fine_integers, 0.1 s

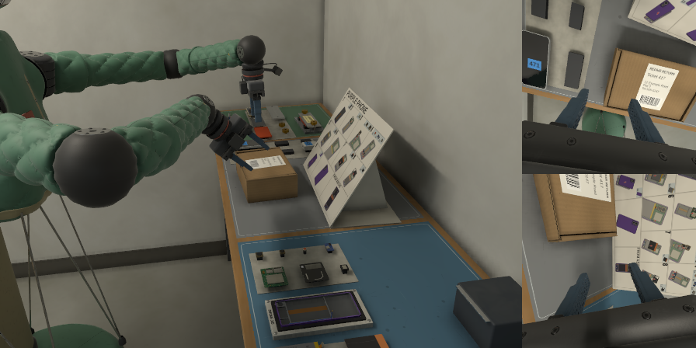R 745 -78 168, 68 22 -70, 67 22 71, 60. L 766 216 192, 3 0 -100, 11 -99 0, 60. Base. Camera 686 -1261 650, 5 91 -41, 100 -8 -4
74520,-7785,16826,14884,20583,8602,6026,76591,21602,19198,-31364,-1727,-495,6038,0,0,0

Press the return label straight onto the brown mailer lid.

done
